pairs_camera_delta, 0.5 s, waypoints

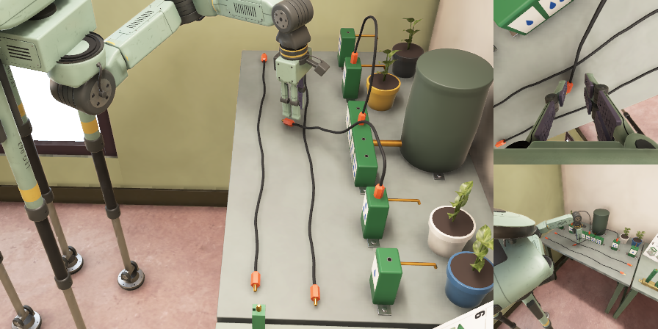R 120 -142 1379, 9 75 65, -53 59 -61, 30. Base. Camera 905, -1 -74 -67

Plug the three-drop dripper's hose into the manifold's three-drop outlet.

position x=-2 y=+12 z=+44 rotation rx=+1.1 ry=+1.4 rz=+7.0
